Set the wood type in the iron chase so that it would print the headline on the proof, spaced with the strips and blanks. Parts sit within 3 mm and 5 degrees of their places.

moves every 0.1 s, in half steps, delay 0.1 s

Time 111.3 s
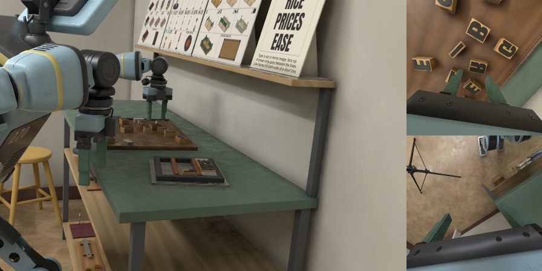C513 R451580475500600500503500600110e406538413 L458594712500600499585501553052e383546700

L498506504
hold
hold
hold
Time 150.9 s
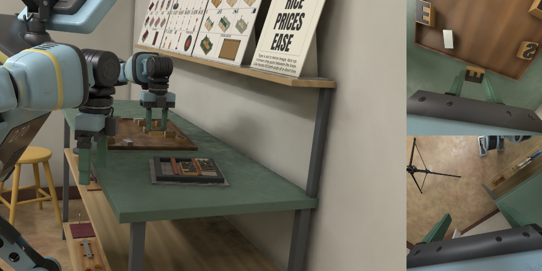C513 R451579475500600500503500600110e406537413 L469589632499600500592500539041e422549690

L566498387499516498500
L567502389499518498500
L565504390499518498500
L560508397500516500500e566496407
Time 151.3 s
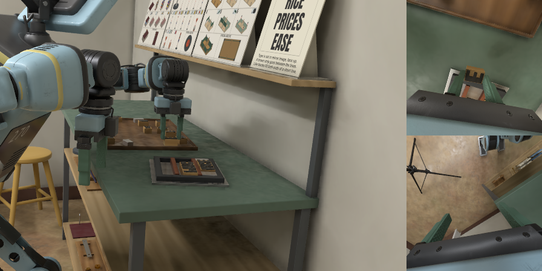C513 R451580475500600500503500600110e406537413 L484589607500600500596500527041e445551671

L553512410500514500500
L539514437499510498500
L522514464
L510508487499502498500
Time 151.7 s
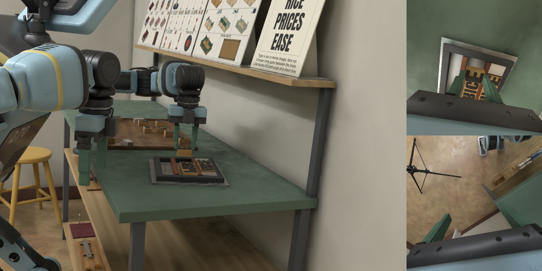C513 R451580475500600500503500600110e406537413 L495591588499600501598501517041e457551652

L503504497
hold
hold
hold
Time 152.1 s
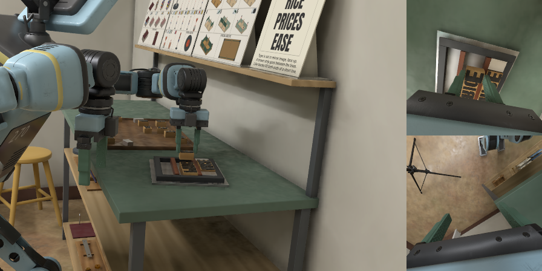C513 R451580475500600500503500600110e406537413 L496592586500600500599500517041e458552651

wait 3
L496502498500502500500
L495506497
L497508500
L500508500
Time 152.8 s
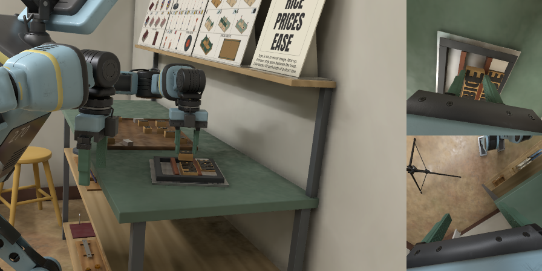C513 R451580475500600500503500600110e406537413 L496593586500600500599500516041e458552651

L500510500
L500510500
L500510500
L500510500
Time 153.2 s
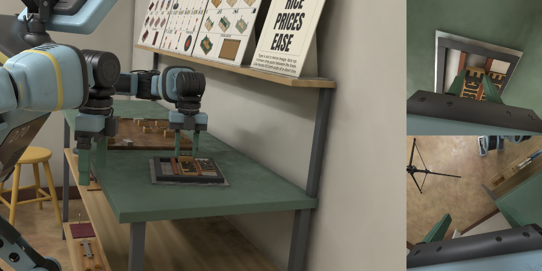C513 R451580475500600500503500600110e406537413 L496595586500600500599500516041e458553651

L502508499
L503506497
L503508497
L503508497
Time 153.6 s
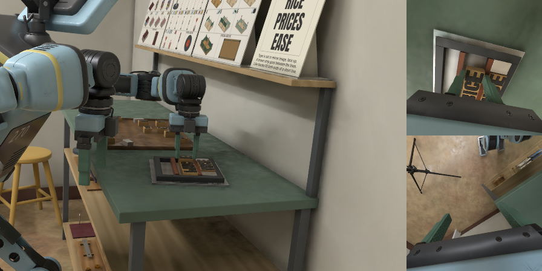C513 R451580475500600500503500600110e406537413 L496597586500600500599500516041e458554651

L503506497
L502506499
L502508499
L502508499
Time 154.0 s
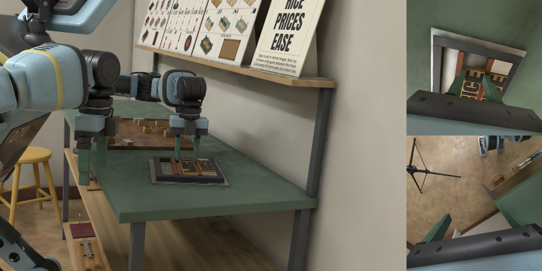C513 R451580475500600500503500600110e406537413 L497599586500600500599500516041e458555650

hold
hold
L499502498500500500510
L499500498500500500504
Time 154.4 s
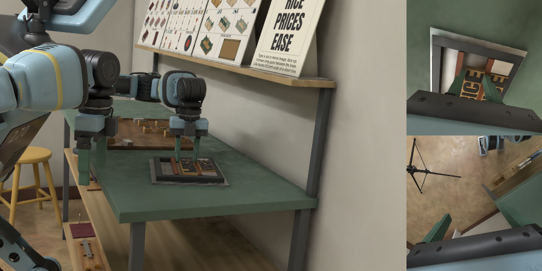C513 R451580475500600500503500600110e406537413 L497599585500600500599500516043e458555650

hold
hold
hold
hold
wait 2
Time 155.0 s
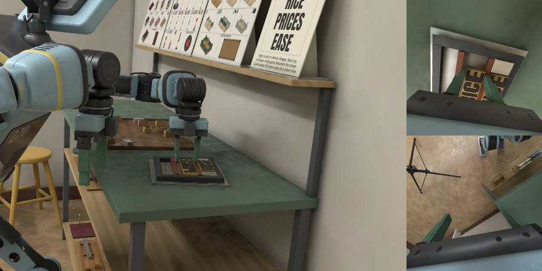C513 R451580475500600500503500600110e406537413 L497599585500600500599500516045e458555650

L498490501
L499478506500498500507
L498464523500486500500
L497460547500468500500
L493474583500446500500e466484566
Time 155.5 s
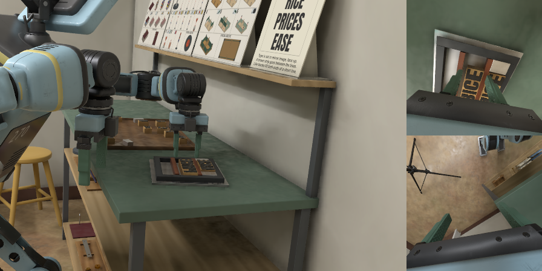C513 R451580475500600500503500600110e406537413 L496595587500600500598500520052e458553652

L490490611500426500500e452492583
L488498628500414500500e436498593
L486500635500408500500e430500588
L487500637500408500500e425498582
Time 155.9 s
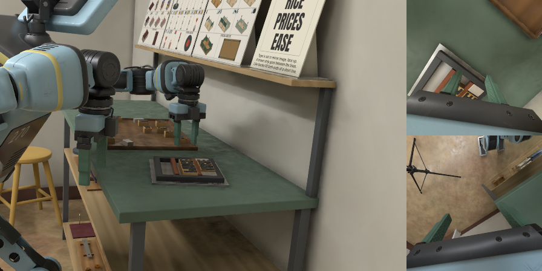C513 R451580475500600500503500600110e406537413 L494591609500600500575500566052e448551668

L487500637500408500500e421498574
L487502637500408500500e422496563
L488504634500410500500
L488508628500414500500
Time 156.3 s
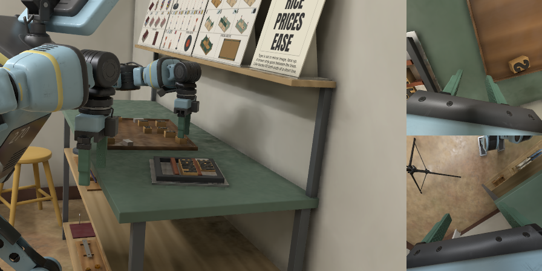C513 R451580475500600500503500600110e406538413 L491591639500600500515500599052e431551685

L488516615500422500500
L491518584500442500500
L496516552500466500500
L498510523501484502500
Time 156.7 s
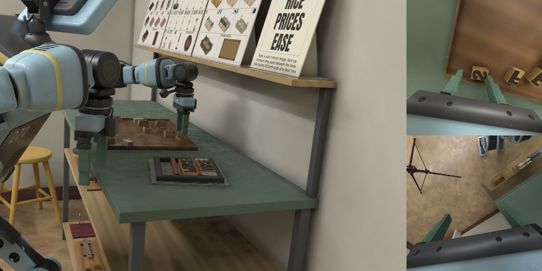C513 R451580475500600500503500600110e406537413 L488594664500600500459501591052e418551692

L499506506
hold
hold
L500500500
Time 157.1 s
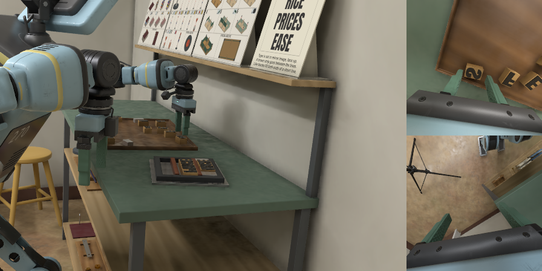C513 R451580475500600500503500600110e406537413 L488596667500600500453500588052e417551693

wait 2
L500504500500502500500
L500508497
L500514497500502500500
L500520497
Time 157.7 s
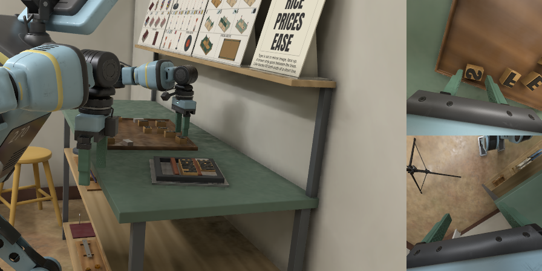C513 R451580475500600500503500600110e406537413 L488597666500600500454500589052e417551693

L500518500
L500510500
L500504500
L500502500
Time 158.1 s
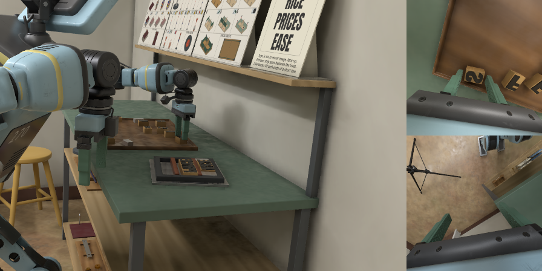C513 R451580475500600500503500600110e406537413 L488600666500600500454500589052e417552693

hold
hold
L500500500500500500460
L500500500500500500460
L500500500500500500460
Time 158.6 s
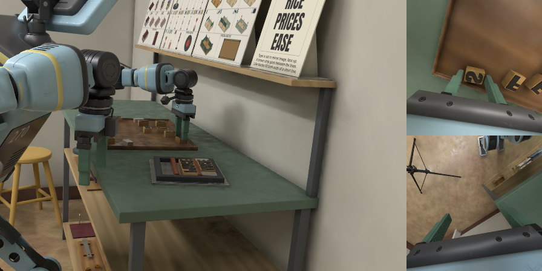C513 R451580475500600500503500600110e406537413 L488600666500600500454500589043e417552693

L500500500500500500490
L500500500500500500490
L500500500500500500490
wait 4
L500490500
L500480500
L500460497500502500500
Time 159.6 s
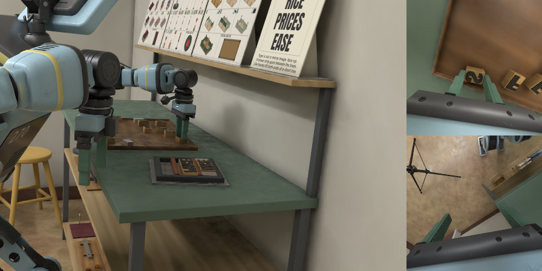C513 R451580475500600500503500600110e406537413 L488599666500600500454500589041e417552693

L501448492500506500500
L503454472500522500500e513482494
L504472448500540500500
L508488418500560500500
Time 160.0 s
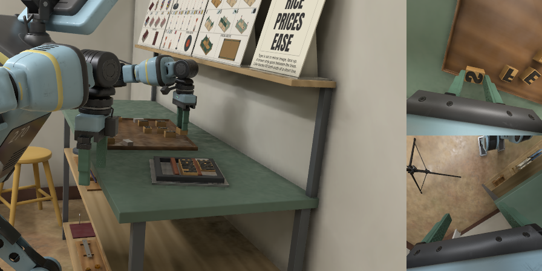C513 R451580475500600500503500600110e406537413 L488590663500600500461500592041e419550692

L510498394500578500500
L511500383500586500500
L511500380500588500500
L511500380500588500500
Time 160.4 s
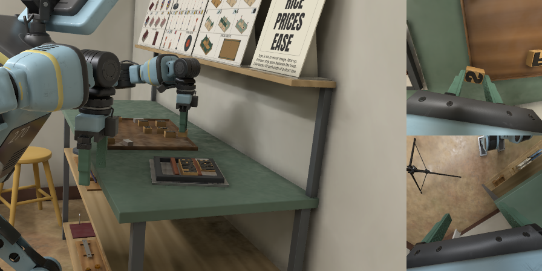C513 R451580475500600500503500600110e406537413 L490589642500600500515500599041e429550685

L511500380500590500500e567498440
L511502380500590500500e567496433
L511504380500588500500e563500428
L510510389500580500500e558506425
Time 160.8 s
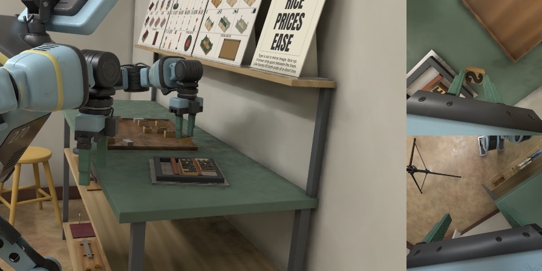C513 R451580475500600500503500600110e406538413 L493589616500600500574500568041e444550672

L508512406500570500500e547504431
L505514434500550500500e529504453
L504512463499530498500
L500508484
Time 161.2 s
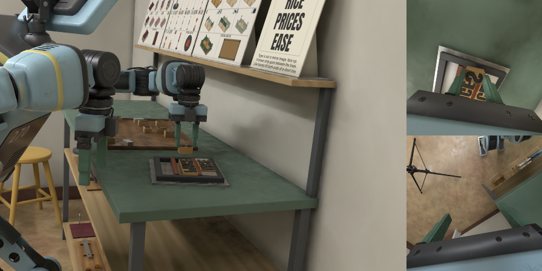C513 R451580475500600500503500600110e406537413 L495591596500600501597500522041e454551658

L500504497
L502502499500500500500
L500500500
hold
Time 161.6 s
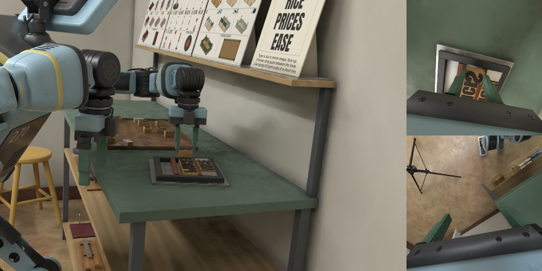C513 R451580475500600500503500600110e406537413 L495592594501600500599499517041e455552657

hold
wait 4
L497502500500502500500
L496504498
L497508500500502500500
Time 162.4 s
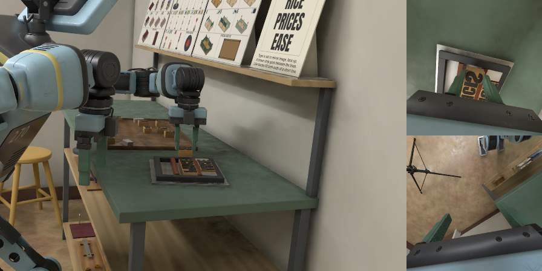C513 R451580475500600500503500600110e406537413 L495592594500600500599499516041e455552657

L499508498
L501506494
L501506494
L500506497
